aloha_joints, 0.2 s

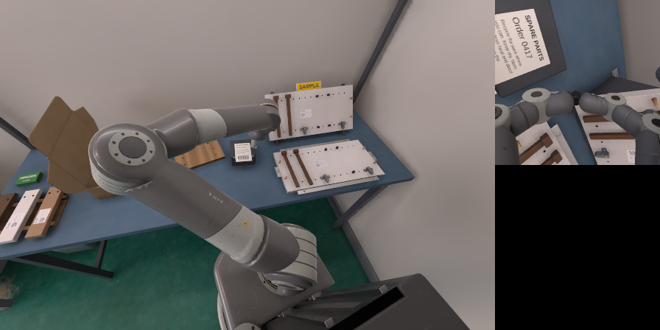R joints -56 54 -93 131 82 61 -75, 584 -154 157, 58 -17 -80, 66 -47 58, 5, tips 0 -16 157, 30 95 176, 0 12 159, -30 95 176. Torso joints 735. Base. Head -23 53. Camera 9 128 746, 56 -24 -79, -39 -92 0
[-0.972, 0.940, -1.618, 2.292, 1.434, 1.061, -1.311, 0.03, 0.000, -0.016, 0.157, 0.030, 0.095, 0.176, 0.000, 0.012, 0.159, -0.030, 0.095, 0.176, 0.735, 0.000, 0.000, 0.000, -0.398, 0.919]

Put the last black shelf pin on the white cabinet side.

[-0.945, 0.938, -1.664, 2.331, 1.396, 1.063, -1.194, 0.00, 0.000, -0.006, 0.151, 0.030, 0.095, 0.176, 0.000, -0.004, 0.150, -0.030, 0.095, 0.176, 0.735, 0.000, 0.000, 0.000, -0.396, 0.919]
